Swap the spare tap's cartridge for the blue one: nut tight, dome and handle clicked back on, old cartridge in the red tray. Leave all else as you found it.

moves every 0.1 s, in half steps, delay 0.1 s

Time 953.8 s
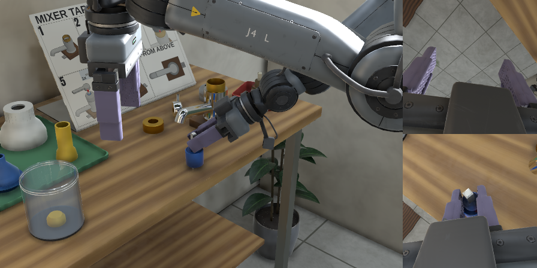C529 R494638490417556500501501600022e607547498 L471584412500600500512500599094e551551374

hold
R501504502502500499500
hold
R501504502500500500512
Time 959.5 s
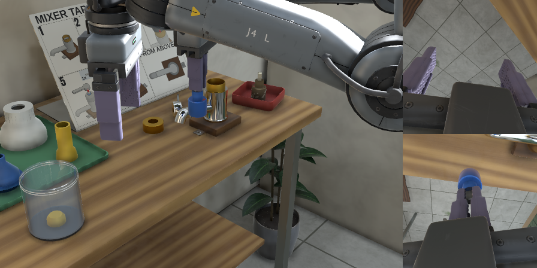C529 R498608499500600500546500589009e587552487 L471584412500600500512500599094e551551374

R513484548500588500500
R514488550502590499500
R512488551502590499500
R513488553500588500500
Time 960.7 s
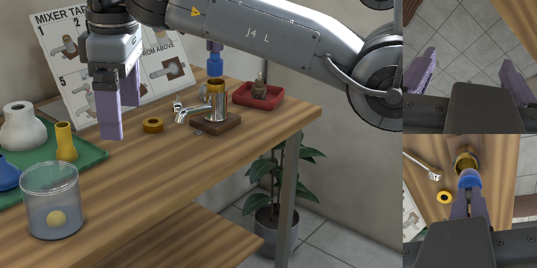C529 R508601538500600500576500435009e585552495 L471584412500600500512500599094e551551374

hold
hold
hold
R500512500
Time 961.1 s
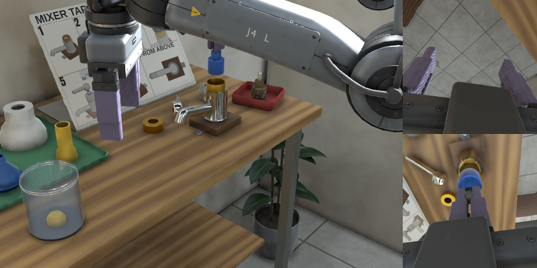C529 R508601539501600500575500434009e584552495 L471584412500600500512500599094e551551374

R502526499
R501538498
R499544498
R498540501
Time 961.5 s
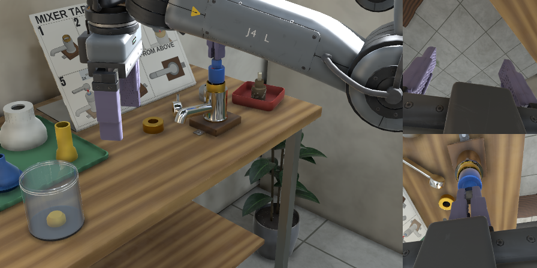C529 R508608539501600500575499434009e583552493 L471584412500600500512500599094e551551374

R500532500
R501524502
R501518502
R500508500
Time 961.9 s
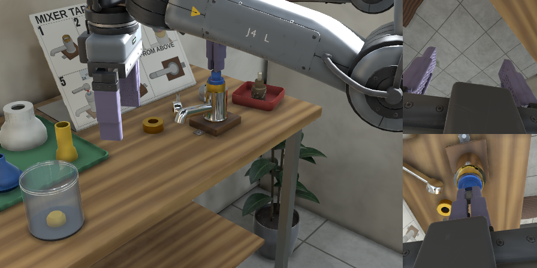C529 R508615539500600500575499434009e580553489 L471584412500600500512500599094e551551374

R502504499
hold
hold
R502504499500500500516
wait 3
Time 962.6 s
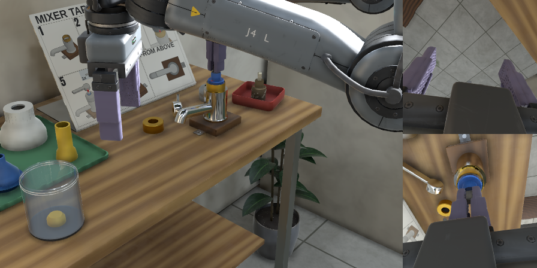C529 R508615539500600500575500434009e580553488 L471584412500600500512500599094e551551374

hold
hold
hold
hold
R500478500
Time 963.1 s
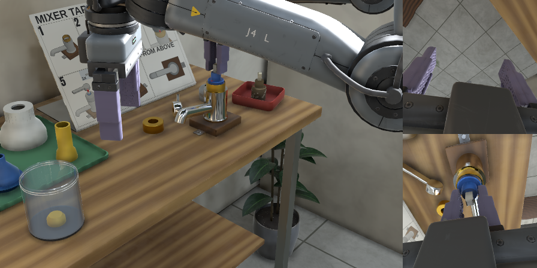C529 R508615539500600500575500434025e580553488 L471584412500600500512500599094e551551374

R498458501500498500540
R489458499500498500540
R474470497500496500540
R443484491500482500538
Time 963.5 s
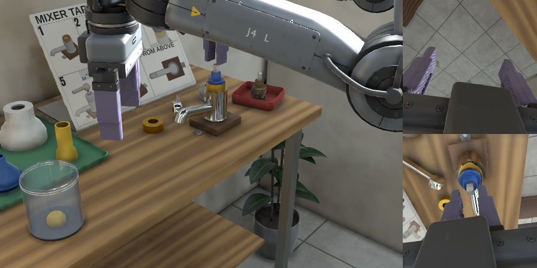C529 R508609539500600500576500434025e582553492 L471584412500600500512500599094e551551374

R420496487500464500500
R411512485500444500500
R415530486500428500500
R422546489498416501500
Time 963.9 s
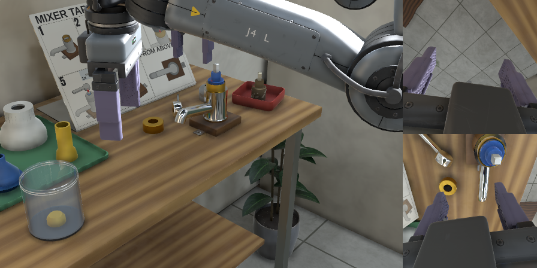C529 R492608537500600501590500457070e571552496 L471584412500600500512500599094e551551374

R430556488499410502500
R439568490501412502500
R450578491501416502500
R463584494501428502500
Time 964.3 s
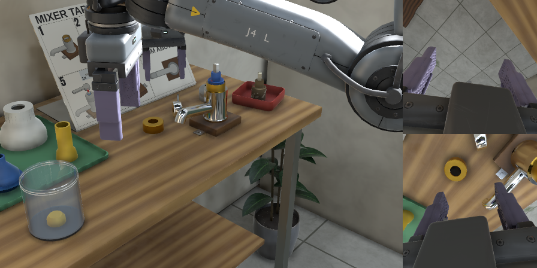C529 R476620534500600500598499521070e557550497 L471584412500600500512500599094e551551374

R474586495500444500500
R487570497500466500500
R494550500499484502500
R500528500
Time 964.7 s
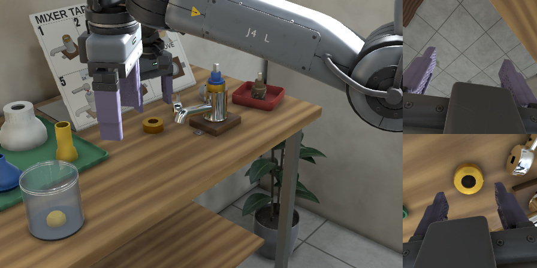C529 R470637533501600500580499560070e547545503 L471584412500600500512500599094e551551374

hold
R500500500
hold
hold
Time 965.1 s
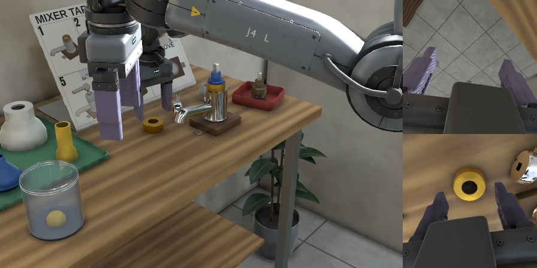C529 R470641533500600500579500561070e545544504 L471584412500600500512500599094e551551374

hold
R500514500
R500528500
R498534501502498499500
R498536501
